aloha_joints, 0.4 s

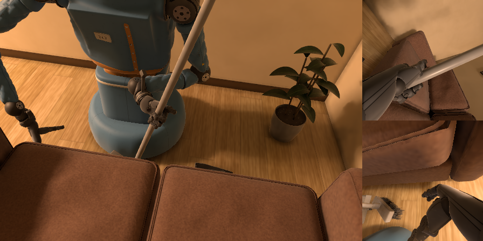R joints 51 58 -84 86 104 -20 32, 426 -250 293, -40 73 -55, 75 -9 -66, 96, tips 17 -13 122, 29 106 123, 6 107 125, -18 107 121. L joints 14 20 -48 124 98 88 11, 520 213 608, 98 2 18, -4 -94 34, 0, tips 67 -95 79, 24 -40 78, 6 -37 67, -13 -37 59. Torso joints 38. Camera 1129 352 1296, -68 -5 -73, -14 99 6
[0.252, 0.342, -0.842, 2.157, 1.716, 1.539, 0.189, 0.00, 0.067, -0.095, 0.079, 0.024, -0.040, 0.078, 0.006, -0.037, 0.067, -0.013, -0.037, 0.059, 0.896, 1.007, -1.475, 1.499, 1.815, -0.357, 0.550, 1.00, 0.017, -0.013, 0.122, 0.029, 0.106, 0.123, 0.006, 0.107, 0.125, -0.018, 0.107, 0.121, 0.038]

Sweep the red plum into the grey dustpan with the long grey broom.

[0.252, 0.470, -0.827, 2.204, 1.786, 1.469, 0.207, 0.00, 0.067, -0.095, 0.080, 0.024, -0.040, 0.074, 0.006, -0.040, 0.067, -0.013, -0.039, 0.055, 0.896, 1.006, -1.474, 1.498, 1.816, -0.357, 0.550, 1.00, 0.017, -0.013, 0.122, 0.029, 0.106, 0.124, 0.006, 0.107, 0.125, -0.018, 0.107, 0.121, 0.038]
